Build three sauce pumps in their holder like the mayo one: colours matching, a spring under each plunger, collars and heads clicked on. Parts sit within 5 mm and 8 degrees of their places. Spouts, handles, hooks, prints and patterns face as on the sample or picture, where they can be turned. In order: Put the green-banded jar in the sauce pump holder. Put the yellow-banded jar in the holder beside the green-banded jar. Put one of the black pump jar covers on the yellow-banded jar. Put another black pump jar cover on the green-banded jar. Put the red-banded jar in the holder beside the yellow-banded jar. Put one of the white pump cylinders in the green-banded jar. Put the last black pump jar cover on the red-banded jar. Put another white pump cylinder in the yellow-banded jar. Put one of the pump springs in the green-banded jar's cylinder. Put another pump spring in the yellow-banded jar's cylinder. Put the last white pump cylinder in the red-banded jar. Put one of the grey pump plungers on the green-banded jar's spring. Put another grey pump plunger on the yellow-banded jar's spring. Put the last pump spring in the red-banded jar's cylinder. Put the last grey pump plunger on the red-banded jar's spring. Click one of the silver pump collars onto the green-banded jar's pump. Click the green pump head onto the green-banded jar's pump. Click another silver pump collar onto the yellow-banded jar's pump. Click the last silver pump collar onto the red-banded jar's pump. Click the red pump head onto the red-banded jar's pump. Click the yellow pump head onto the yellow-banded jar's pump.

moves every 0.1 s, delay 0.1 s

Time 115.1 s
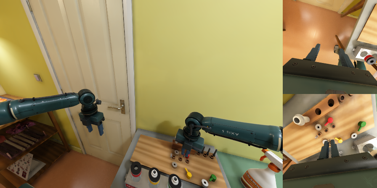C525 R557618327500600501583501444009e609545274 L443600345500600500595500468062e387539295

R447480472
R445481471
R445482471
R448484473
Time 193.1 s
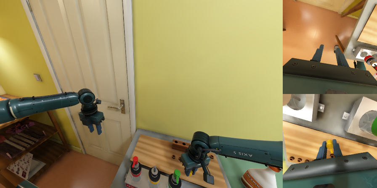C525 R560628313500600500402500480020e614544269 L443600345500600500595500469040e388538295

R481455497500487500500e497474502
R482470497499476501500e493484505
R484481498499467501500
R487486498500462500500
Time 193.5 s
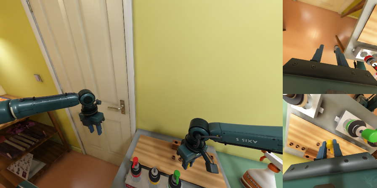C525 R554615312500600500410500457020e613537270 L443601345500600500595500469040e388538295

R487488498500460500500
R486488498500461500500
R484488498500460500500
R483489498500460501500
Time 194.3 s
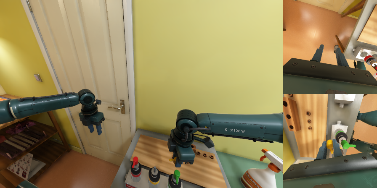C525 R539605310500600500507500400020e605532276 L443600345500600500595500469040e388538295

R484492497500460500500
R484493498500460501500
R486495498499461500500
R487495498500461500500
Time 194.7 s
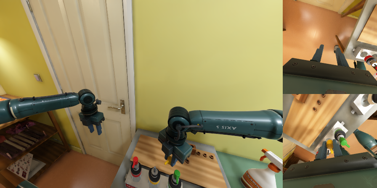C525 R531601309500600500568500427020e600532279 L443600345500600500595500469040e388538295

R487496498500461500500e491498505
R486497498500464500500e489499506
R480499497500478500500e485500508
R475502496e480501510
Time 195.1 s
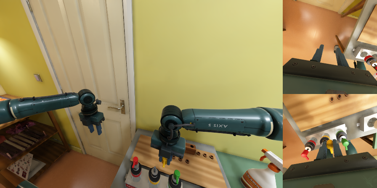C525 R524600308500600500594500467020e594532282 L443600345500600500595500469040e388538295

R483502497500499500500
R494501499
hold
hold
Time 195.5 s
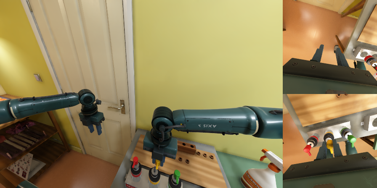C525 R520600307500600500595500468020e591532284 L443600345500600500595500469040e388538295

R497502498
R494504495500501500500
R493506495
R494507496
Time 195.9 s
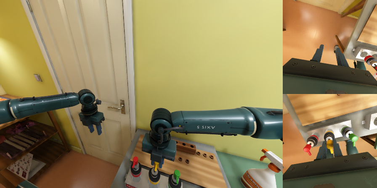C525 R518601306500600500594500467020e590533285 L443600345500600500595500469040e388538295

R497508498
R500510500
R501511500
R501515500
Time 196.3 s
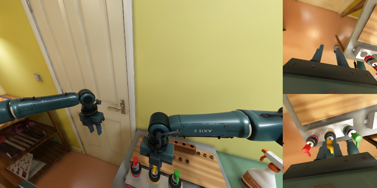C525 R517604305500600500594500467020e589534285 L443600345500600500595500469040e388538295

R501518500
R501520499
R502520499
hold
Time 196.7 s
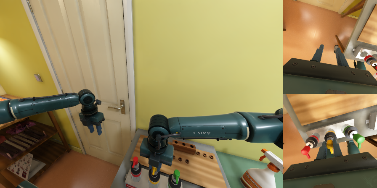C525 R517606306500600501594501467020e589536286 L443600345500600500595500469040e388538296

R501517499
hold
R501515499
R501509499
R501502499
R501501499
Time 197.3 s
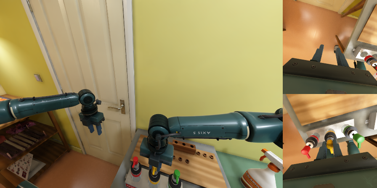C525 R517606305500600501594500467020e589535286 L443600345500600500595500469040e388538295

R501502499499500500515
hold
hold
hold
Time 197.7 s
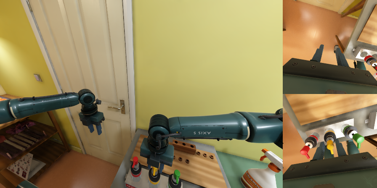C525 R517606305500600500594500467035e589536285 L443600345500600500595500469040e388538295

R500497500
R500486500
R501472500500500500540
R504458499500500500540
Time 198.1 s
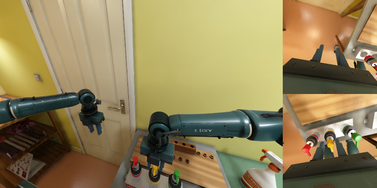C525 R517600305500600500594500467038e589533285 L443600345500600500595500469040e388538295

R507451497500500500540
R514462493500500500533
R518479490
R513492493
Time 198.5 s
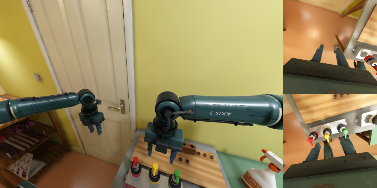C525 R522585303500600500594500467069e593526282 L443600345500600500595500469040e388538295

hold
hold
hold
hold
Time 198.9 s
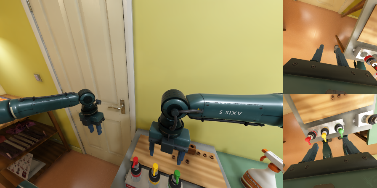C525 R524584302500600500594500467080e596525280 L443600345500600500595500469040e388538295

hold
hold
hold
hold
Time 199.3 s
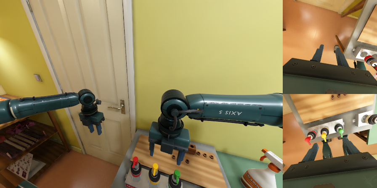C525 R524584302500600500594500467080e596525280 L443600345500600500595500469040e388538295

hold
hold
hold
hold
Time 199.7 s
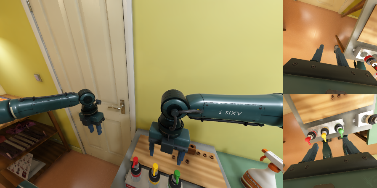C525 R524584302500600500594500467080e596525280 L443600345500600500595500469040e388538295

done
